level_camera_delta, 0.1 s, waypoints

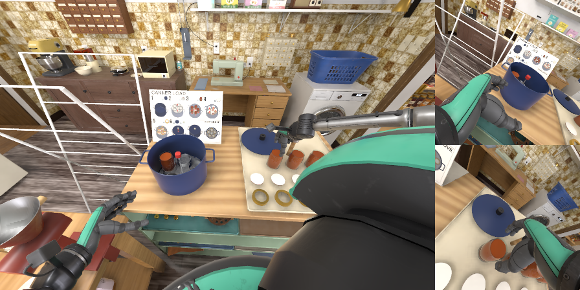R 289 461 483, 4 100 1, 14 -2 99, 72, tips 15 3 125, 24 90 126, 6 91 126, -10 40 66, -21 39 60. L -232 425 185, 68 47 56, 63 1 -77, 90, tips 15 6 124, 21 -99 126, 4 -100 125, -12 -100 122, -28 -100 105. Base. Head -32 42. Camera 599, 0 68 73, 100 -1 0

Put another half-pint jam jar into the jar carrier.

R500500500501500500501t500500500i500500500m500500500r500500499l501500499 L500500500500500501500t500500500i500500500m500500500r500500500l500500500 B500499500 E502497
